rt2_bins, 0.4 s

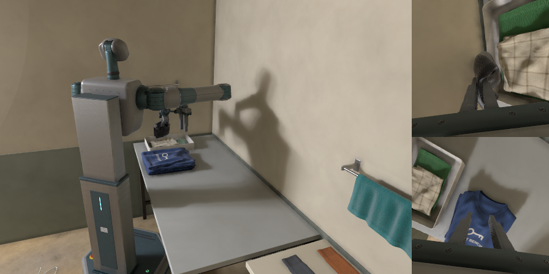R 516 -230 247, 1 0 -100, -56 -83 -1, 44. L 734 45 187, 52 41 -75, -59 -46 -67, 12. Base. Camera -1226 -893 900, 90 25 -36, 28 -96 2

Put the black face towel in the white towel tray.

0 128 128 128 128 128 128 167 113 116 116 128 127 128 241 128 128 128
